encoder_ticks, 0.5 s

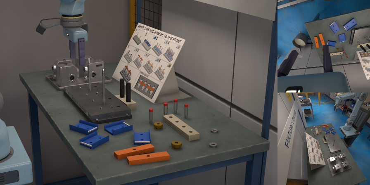R joints 21 -9 -5 113 -27 90 -54, 328 -138 345, 0 0 -100, -2 100 0, 72. Torso joints 521. Base. Camera -53 -1456 707, 39 86 -33, 91 -41 0
2293,1951,1992,3331,1736,3076,1433,72,521,0,0,2048

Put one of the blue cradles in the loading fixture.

2251,2008,2027,3494,1845,2798,1500,69,521,0,0,2048
